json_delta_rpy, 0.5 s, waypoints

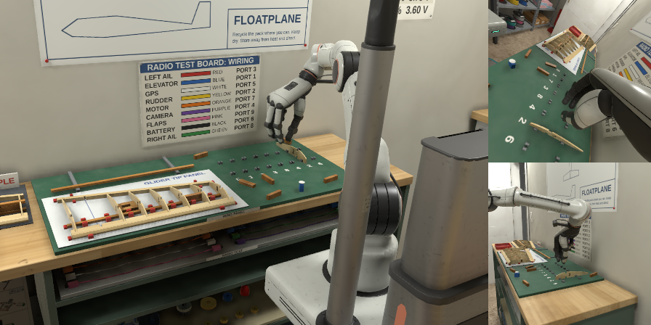R 643 -152 97, 0 6 -100, -1 100 6, 15, tips 22 49 177, 34 85 178, 9 85 178, -14 57 94, -30 55 85. Camera -654 720 669, 80 -45 -40, -47 -88 4

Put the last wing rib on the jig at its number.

{"arm": {"position": {"x": 14.3, "y": -54.2, "z": -24.7}, "rotation": {"roll": -0.6, "pitch": 0.0, "yaw": 0.0}, "thumb": {"thumb_x": 0.0, "thumb_y": -0.2, "thumb_z": 0.0}, "ring": {"ring_x": -0.1, "ring_y": 0.0, "ring_z": -0.2}, "little": {"little_x": -0.3, "little_y": 0.2, "little_z": -0.1}}}
